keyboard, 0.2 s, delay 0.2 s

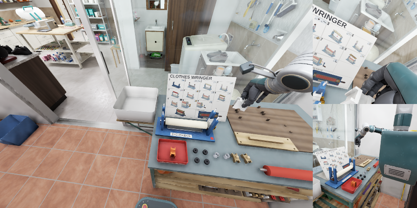R 357 314 314, -1 100 0, 45 0 89, 20, tips 14 30 124, 20 64 125, 4 64 125, -12 58 122, -28 61 109. Base. Camera 636, 0 72 69, 100 0 0

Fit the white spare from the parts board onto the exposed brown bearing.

> a6 f1 w1 q2 x14 index -1 -1 1
